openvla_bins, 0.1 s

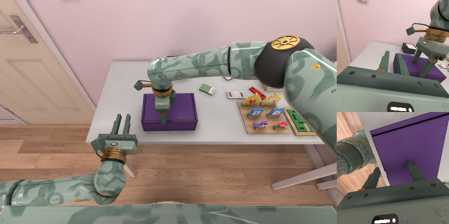R -19 5 618, 1 61 79, -1 -79 61, 73. L -152 22 522, 2 -80 60, 100 3 0, 20. Base. Head 0 55. Camera 611, 0 -57 -82

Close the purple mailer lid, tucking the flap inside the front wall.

129 129 129 127 128 128 169 128 128 128 128 128 128 47 128 128 128 128 128
